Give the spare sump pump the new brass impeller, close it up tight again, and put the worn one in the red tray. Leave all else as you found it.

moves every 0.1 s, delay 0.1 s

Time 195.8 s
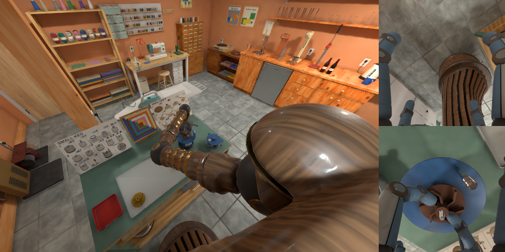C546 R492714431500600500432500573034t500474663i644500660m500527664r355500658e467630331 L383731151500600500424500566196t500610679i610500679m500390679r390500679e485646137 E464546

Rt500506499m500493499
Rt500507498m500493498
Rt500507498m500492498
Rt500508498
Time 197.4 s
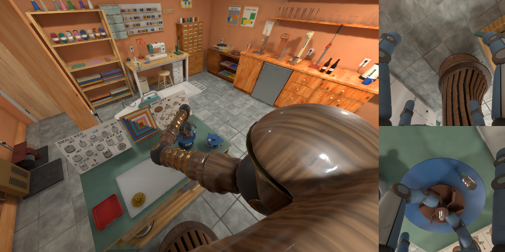C546 R492714431500600500432500573026t500478664i630500670m498523664r374500672e467630331 L383731151500600500424500566196t500610679i610500679m500390679r390500679e485646137 E464546

Rm503469475r505500502
R502498500
R502492500r504500502
R502485500r504500502
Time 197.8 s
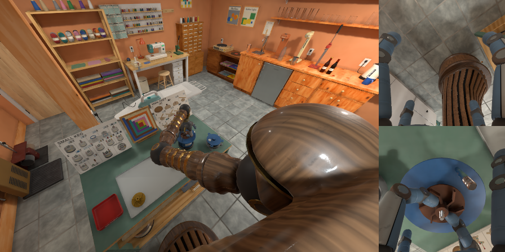C546 R492713431500600500432500573026t500478664i628500672m498523664r381500675e467630331 L383731151500600500424500566196t500610679i610500679m500390679r390500679e485646137 E464546

R501478501
R501475500
R502473500
R502472500e493487504
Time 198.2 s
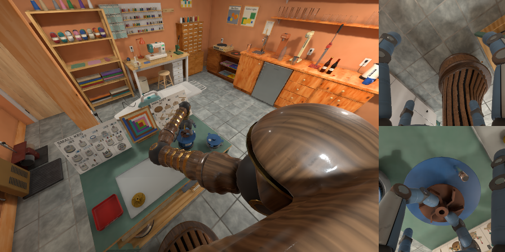C546 R492706431500600500432500573025t500478665i628500672m498523665r384500677e466629330 L383730150500600500424500566196t500610679i610500679m500390679r390500679e486646136 E464546

R501465500e491484504
R498457498500499500500e489483502
R489457488500497500500
R479465475499494500500
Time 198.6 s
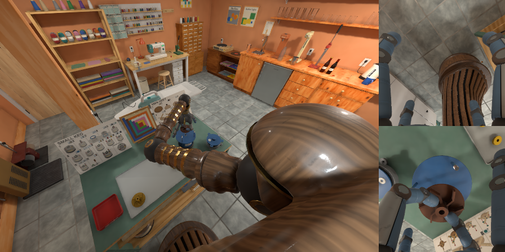C546 R491691430500600500431500572025t500478665i628500672m498523665r384500677e462623331 L383731151500600500424500566196t500610679i610500679m500390679r390500679e485646136 E464546

R470482464499492499500m504469473
R464496458499491500500e482507457
R462503455499490500500e483508453
R462504456499489500500e486508453
